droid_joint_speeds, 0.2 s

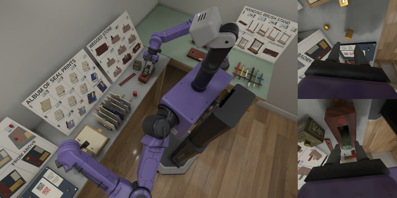R joints 110 49 62 113 106 63 106, 434 -85 75, -13 48 -87, -97 -25 0, 45. L joints 128 132 70 121 16 117 -154, 287 633 95, 20 34 -92, -97 22 -13, 44. Torso joints 657. Base. Camera -43 462 949, 31 -39 -87, -72 -69 5

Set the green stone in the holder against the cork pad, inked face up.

[0.00, 0.00, 0.00, 0.00, 0.00, -0.01, 0.00, 0.53, 0.00, 0.00, 0.00, 0.00, 0.00, 0.00, 0.00, 0.53, 0.000, 0.000, 0.000, 0.00]
